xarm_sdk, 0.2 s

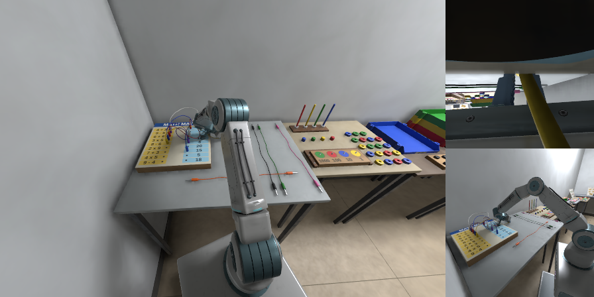R 654 -205 18, 1 -75 -66, 100 1 0, 12. Base. Head -23 43. Camera 0 117 587, 67 -29 -68, -39 -92 0
arm.set_servo_cartesian([654.3, -205.1, 17.7, -180.0, 48.4, 90.6])
arm.set_gripper_position(94)
base.move(0.0, 0.0, 0.0)
head.move(-23.2, 42.9)

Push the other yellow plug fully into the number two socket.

arm.set_servo_cartesian([655.5, -203.0, 37.3, -180.0, 46.5, 90.6])
arm.set_gripper_position(0)
